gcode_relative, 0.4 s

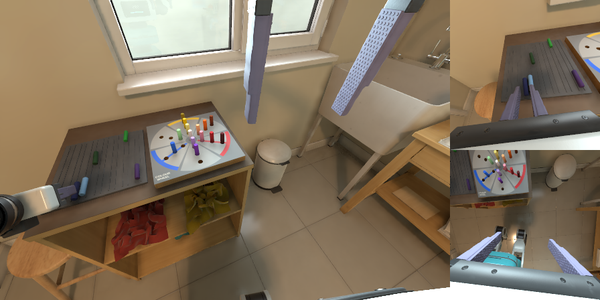R 342 -147 324, 0 0 -100, 0 -100 0, 128. L 441 379 59, 68 19 -71, 27 -96 0, 24. Base. Camera 150 -12 451, 70 -10 -71, -15 -99 0

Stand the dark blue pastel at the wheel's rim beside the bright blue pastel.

T2 G91 G1 X-10.1 Y-2.0 Z-9.5 A-4.4 B14.6 C-0.3 S24.4
